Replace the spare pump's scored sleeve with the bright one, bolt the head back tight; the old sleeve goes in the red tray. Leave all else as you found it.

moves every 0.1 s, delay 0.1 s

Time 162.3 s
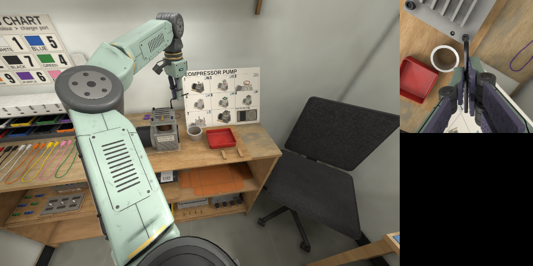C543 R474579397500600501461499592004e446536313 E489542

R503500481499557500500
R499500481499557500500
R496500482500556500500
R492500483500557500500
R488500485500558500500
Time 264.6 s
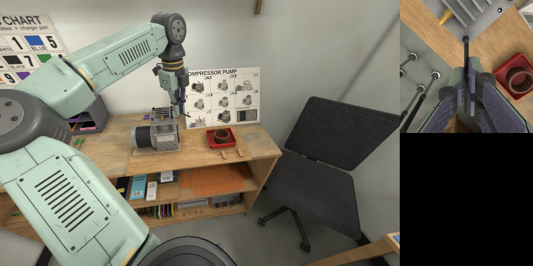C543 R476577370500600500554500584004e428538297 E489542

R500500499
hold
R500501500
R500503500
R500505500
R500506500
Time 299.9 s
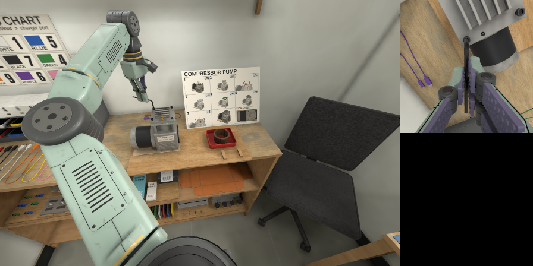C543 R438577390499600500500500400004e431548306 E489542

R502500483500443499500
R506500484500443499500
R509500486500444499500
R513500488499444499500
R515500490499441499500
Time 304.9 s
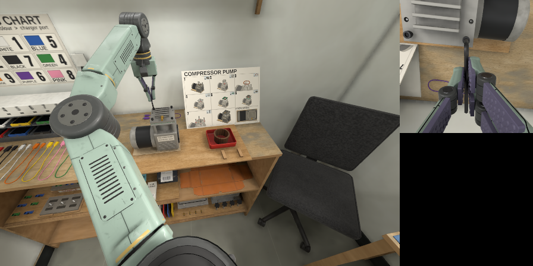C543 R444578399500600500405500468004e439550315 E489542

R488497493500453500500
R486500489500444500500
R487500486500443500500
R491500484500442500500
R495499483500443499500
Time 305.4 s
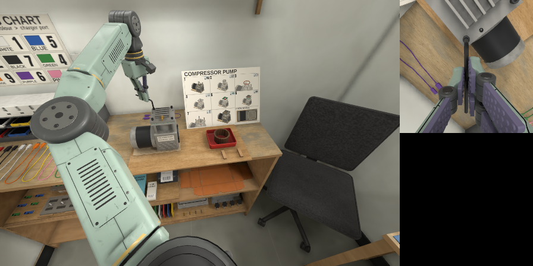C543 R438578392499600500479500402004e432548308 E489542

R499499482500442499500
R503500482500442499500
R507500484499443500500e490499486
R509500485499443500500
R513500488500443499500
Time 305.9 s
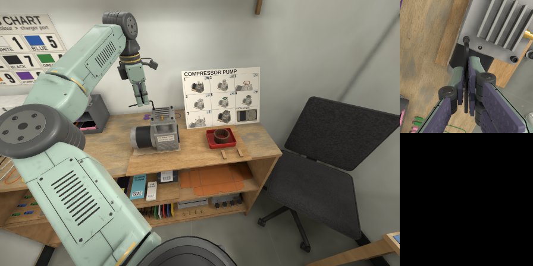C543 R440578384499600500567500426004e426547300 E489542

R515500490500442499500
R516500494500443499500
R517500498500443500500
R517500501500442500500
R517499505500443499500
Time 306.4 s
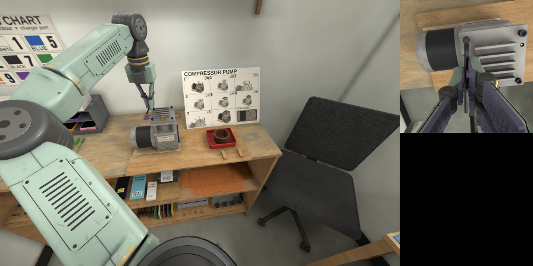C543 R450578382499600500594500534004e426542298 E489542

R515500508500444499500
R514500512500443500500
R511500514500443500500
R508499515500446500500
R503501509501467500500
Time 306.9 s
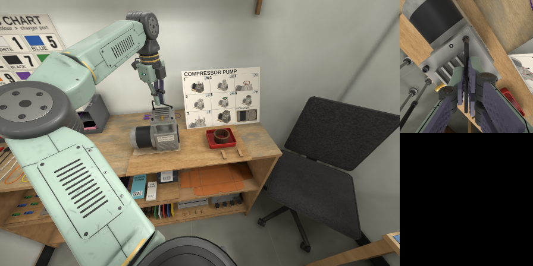C543 R455578388500600500523500597004e434537302 E489542

R501503504501487500500
R500505500500498500500
R500505500
R500504500
hold
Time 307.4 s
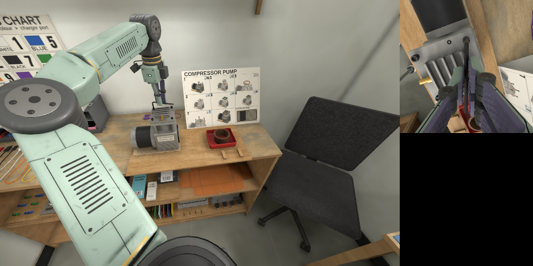C543 R455579389500600500518500598004e434537303 E489542

hold
R497501493500524500500
R494500487500548500500
R490500485500558499500
R487500487499558500500
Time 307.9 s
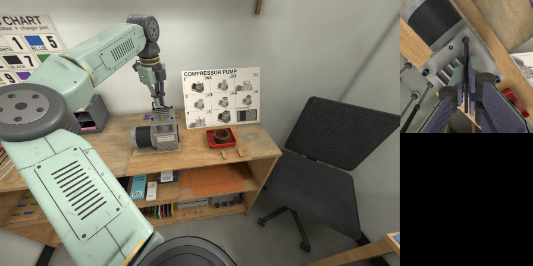C543 R453579384500600501567499574004e429539299 E489542

R484501490499559501500
R482501493500559501500
R482500498500558500500
R482500502499557500500
R483500506500558501500
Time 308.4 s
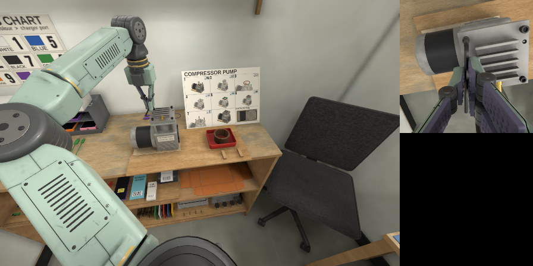C543 R444579381501600500597499475004e425545298 E489542

R485501509501557501500
R487501512501558500500
R489501515500557500500
R493500517500558501500
R497500519501559501500
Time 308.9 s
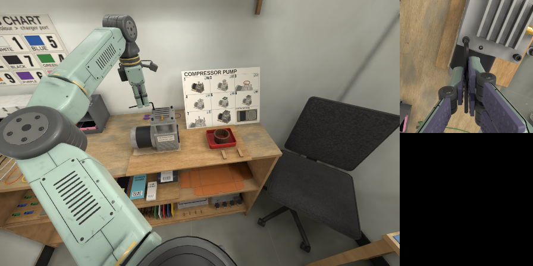C543 R437579389500600499513499401004e428549304 E489542

R501500518501557500500
R504501517501557500500
R508501516501558500500
R511500515501558500500
R515501512500558500500
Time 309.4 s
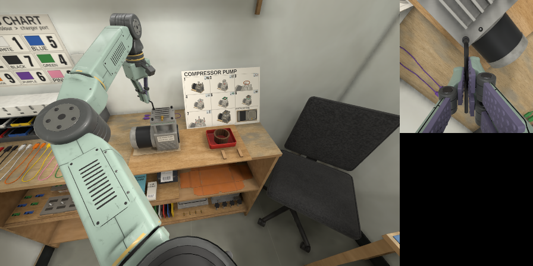C543 R440579397500600500426500433004e436550313 E489542

R515500509501553500500
R510497505501531500500
R501494501500503500500
R493493497500474500500
R487497493501453500500
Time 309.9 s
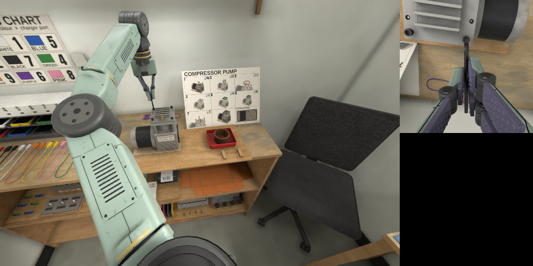C543 R443578399500600500409500459004e439549315 E489542

R486500489501445500500
R488500486500443499500
R492500484500444499500
R495500482500442500500
R498500482499442500500
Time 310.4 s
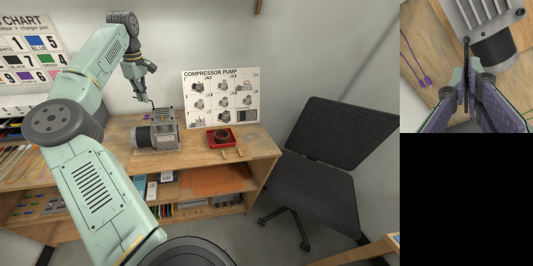C543 R438578390499600501500501400004e430548306 E489542

R502499482499442499500e488500486
R506499484500443499500
R510500485500444499500
R513500487500442500500
R515500490500442500500
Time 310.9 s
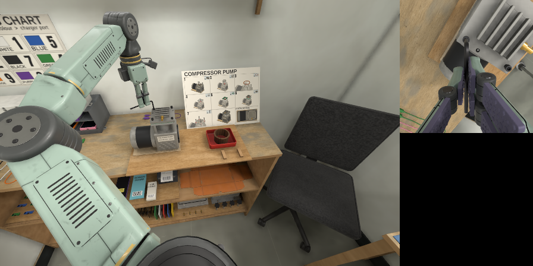C543 R441578383499600501581501442004e425547299 E489542

R517500494500442499500
R517500498500442499500
R518500502500442499500
R517500505500444499500
R515500508500442500500
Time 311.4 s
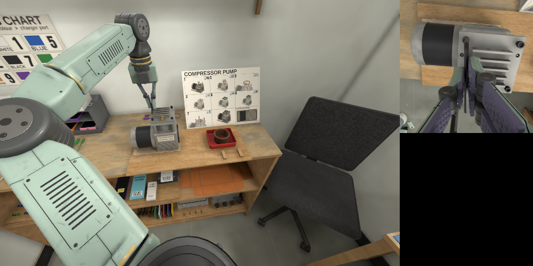C543 R451578382500600500590500543004e427541298 E489542

R513499511500442500500
R511499514500443500500
R508500515500448500500
R504502510501467500500
R501503503501488500500
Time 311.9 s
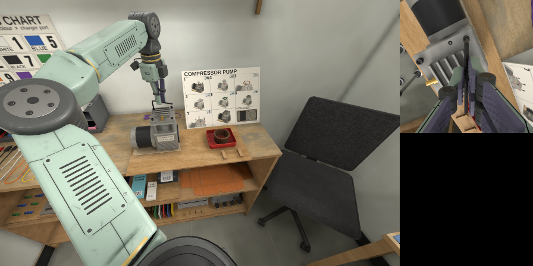C543 R456578389500600500518500598004e434537303 E489542

R500504500
R500505500
R500504500
R500502500
hold
hold
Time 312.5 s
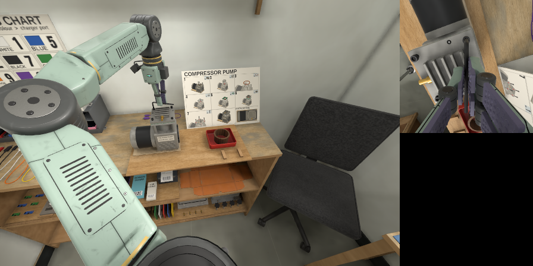C543 R456580389499600501518500598004e434537303 E489542

R497501493499524499500
R494500487499548500500
R490500485500558500500
R487500487500558500500
R484500490500559500500
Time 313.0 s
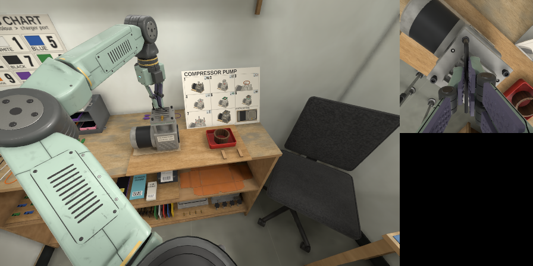C543 R452580383500600501581500558004e428540298 E489542

R482500494499559500500
R482500498499558501500
R482501502500557501500
R482501506501559500500
R483501509501560500500
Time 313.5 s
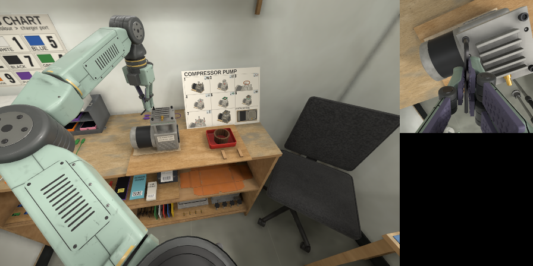C543 R442580383501600500585499447004e425547298 E489542

R487501512501558501500
R489500515500559501500
R493500517500558501500
R496501518501558500500
R501501519501559500500
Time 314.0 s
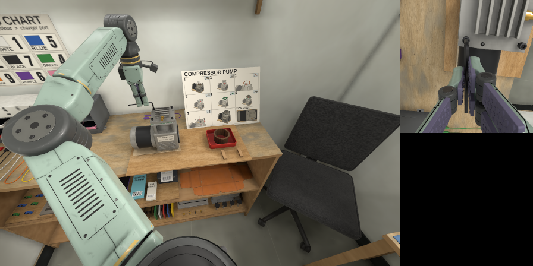C543 R437580390500600499504499400004e429550306 E489542

R504500518501559500500
R508500517501558500500
R511500515501558500500
R514500512501558500500
R515500509501554500500
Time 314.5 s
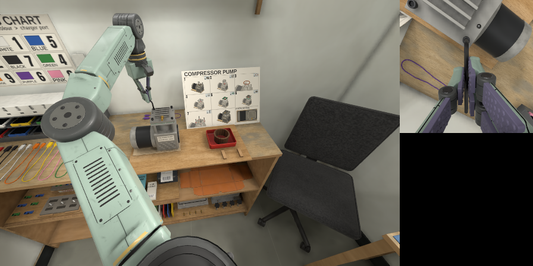C543 R442580398500600500413500450004e437550314 E489542

R509497504500531500500
R501494501500504500500
R492494497501474500500
R487498493501453500500
R486500489500444499500
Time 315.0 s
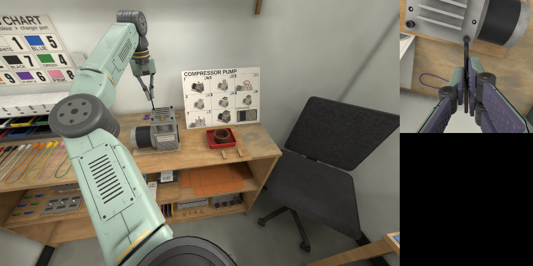C543 R440578397500600501425500434004e437549313 E489542

R489500486500444499500
R491500484500443500500
R495500483499444500500
R499500482499442499500
R503500482500442499500
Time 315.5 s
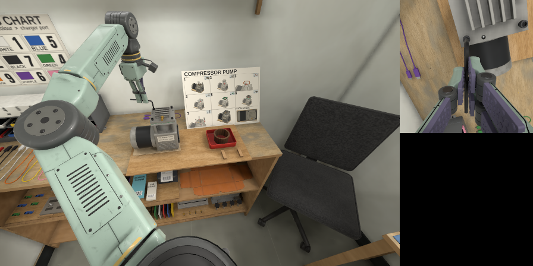C543 R438578389500600500511500401004e429548305 E489542

R506499483500444500500e489499486
R509499485500443499500
R513500488500443499500
R515500490499442499500
R517500494499442499500
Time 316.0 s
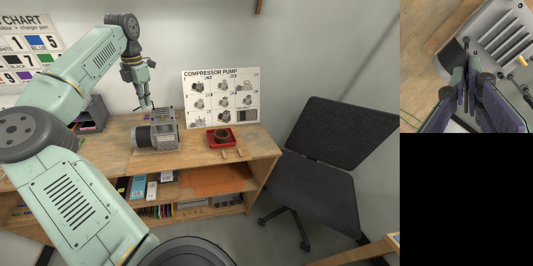C543 R443578382500600500592500460004e425546298 E489542

R517500498500442500500
R517500501500444500500
R517500504500444499500
R516500509500442500500
R514500512500443500500
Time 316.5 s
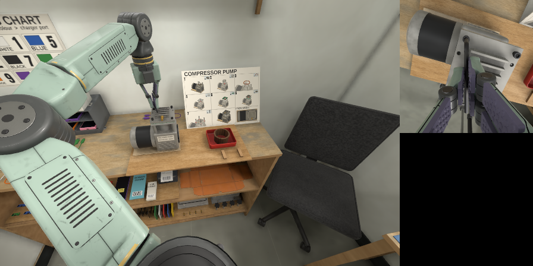C543 R452578383500600500578500562004e429540299 E489542

R511499514500443500500
R507500514500447500500
R503501509501467500500
R501503504501488500500
R500504500
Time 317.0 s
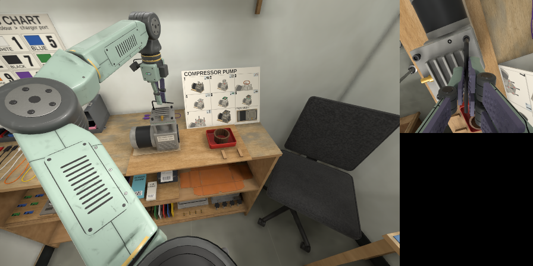C543 R456578389500600500518500598004e434537303 E489542

R500505500
R500504500
hold
hold
R497501493500524500500
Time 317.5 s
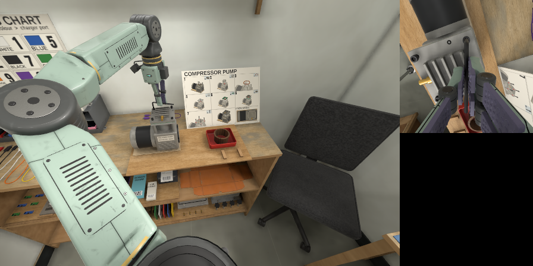C543 R455580388499600500521500598004e434537303 E489542

R494501487500548500500
R490500485499558499500
R487500488499558500500
R484501491499559500500
R483501494500558500500
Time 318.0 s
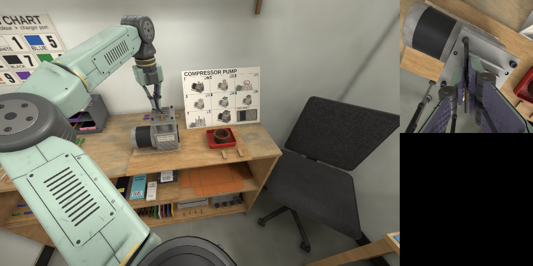C543 R449579382501600500596499528004e427542298 E489542

R482501498500558501500
R482501502500557501500
R482501506500558501500
R484501509501559500500
R487501513501558500500
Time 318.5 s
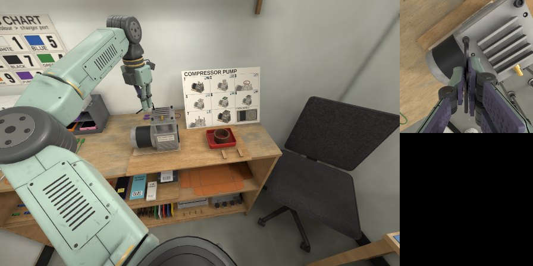C543 R441580383501600500578499437004e425548299 E489542

R489500515501558501500
R493500517501557501500
R497500518501559501500
R501500518501558500500
R504501518500557500500
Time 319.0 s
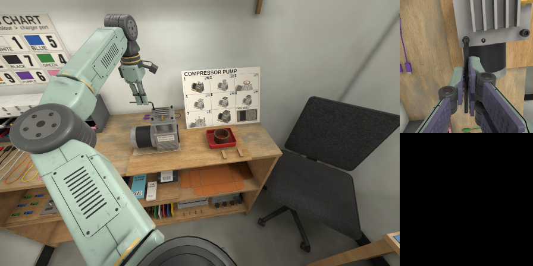C543 R437580392500600500482500402004e431550307 E489542

R508501517500559500500
R512500515501558500500
R515500512501558500500
R515500509501553500500
R509497504501531500500
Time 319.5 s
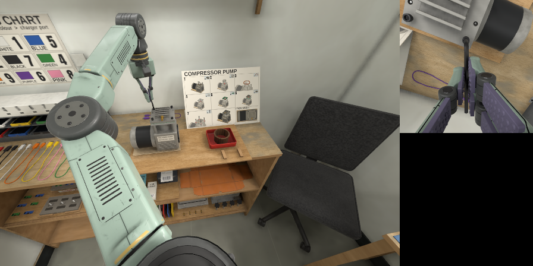C543 R444580399500600500404500473004e438550315 E489542

R502494501500504500500
R493494497500474500500
R487498493500454500500
R486500489500446500500
R488500486500444499500
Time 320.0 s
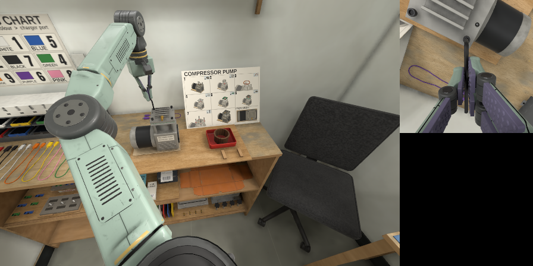C543 R440578396500600500432500427004e436549312 E489542

R492500484500443500500
R495500483500442500500
R499500482500442500500
R503499482500443499500
R506499483500442499500e488499486
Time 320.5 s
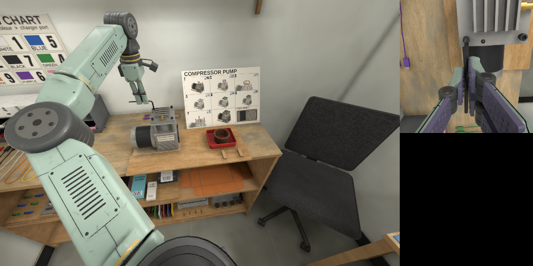C543 R438578386500600501541501409004e427548303 E489542

R509499485500443499500
R513500488499442499500
R515500491499443499500
R517500494500442500500
R517500497500442500500
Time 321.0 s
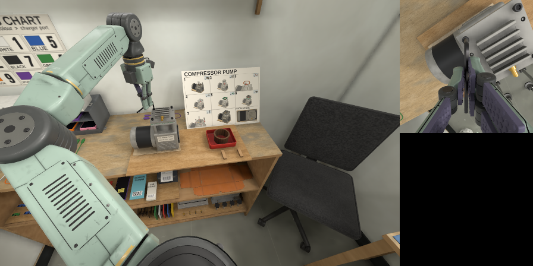C543 R445578381500600500598500482004e425545298 E489542

R517500501500443499500
R517500505500443499500
R515500509500443500500
R514500511500443500500
R511500514500443500500
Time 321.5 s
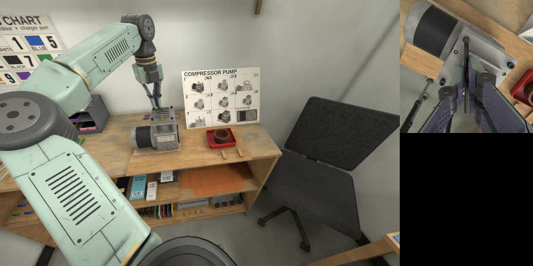C543 R454578385500600500564500577004e430539300 E489542

R507500515500447500500
R504501510500466500500
R501503503
R500504500501498500500
R499505499
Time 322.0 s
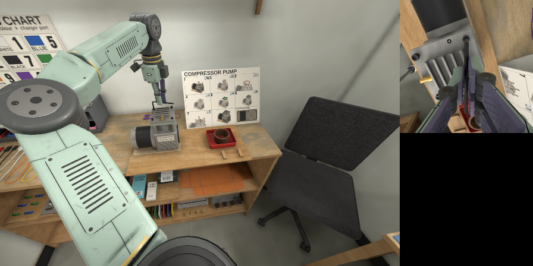C543 R456579389500600500518500598004e434537303 E489542

R500504500
hold
hold
R497501493500524499500
R494501487500548500500
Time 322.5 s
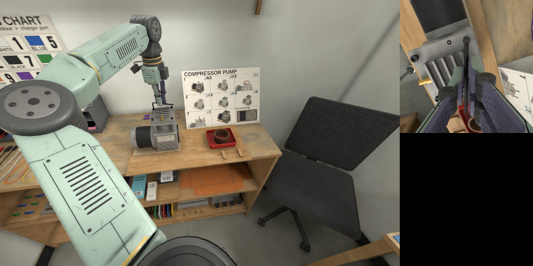C543 R455580387500600501541499591004e432538302 E489542

R490501485500558500500
R487501488499558500500
R484501491499558500500
R482501494499559500500
R482501498500559501500
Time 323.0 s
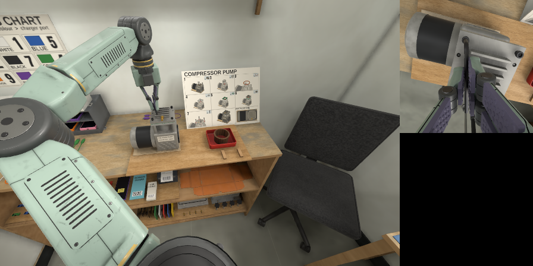C543 R447580381501600500600499509004e425544298 E489542

R482501502500558501500
R482501506500559501500
R484501509500558500500
R487501513501558500500
R489501515501558501500
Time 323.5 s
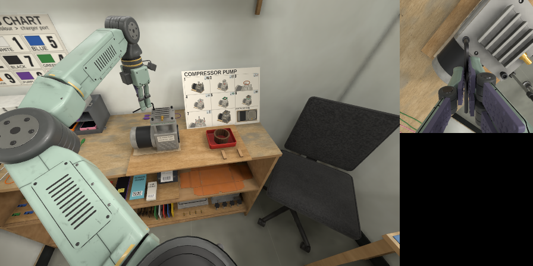C543 R439580384501600500564499423004e425549300 E489542

R493501517501559501500
R497501518501559500500
R501501519501560500500
R504501519501560500500
R508501517501558501500
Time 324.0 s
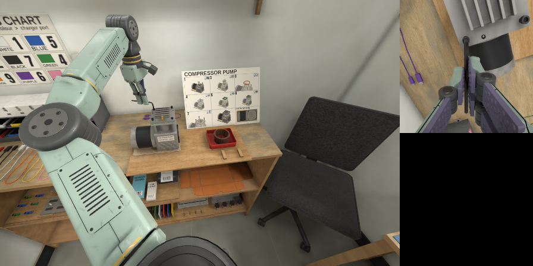C543 R438580394501600500462500408004e432550309 E489542

R512501515501559501500
R515501512500558500500
R515500509500554500500
R509497504500532500500
R501494500501503500500
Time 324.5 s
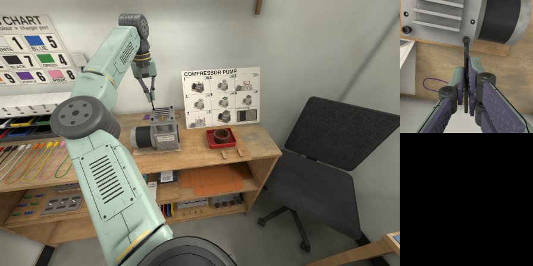C543 R444580399499600500403499475004e438551315 E489542

R493493497501474499500
R487497493500454499500
R486500489500444500500
R488500486500443500500
R492500484500443500500
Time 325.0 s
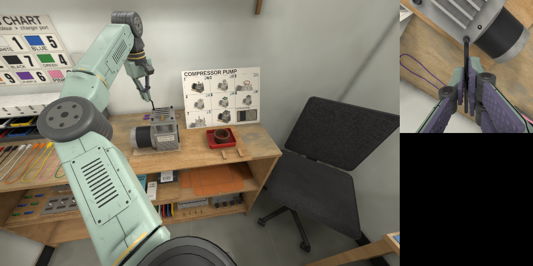C543 R439578395499600501449500414004e434549310 E489542

R495500483499442499500
R499500482499442499500e486501485
R502500482500442499500
R506500483500443500500
R510500485499443500500
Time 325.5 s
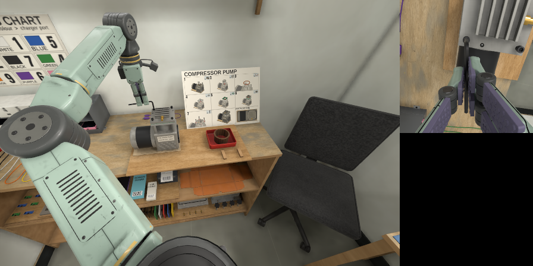C543 R439578385500600500559501419004e426549301 E489542

R513500488499442499500
R514500491500442499500
R517499494500442500500
R518499497500442500500
R518500501500442499500
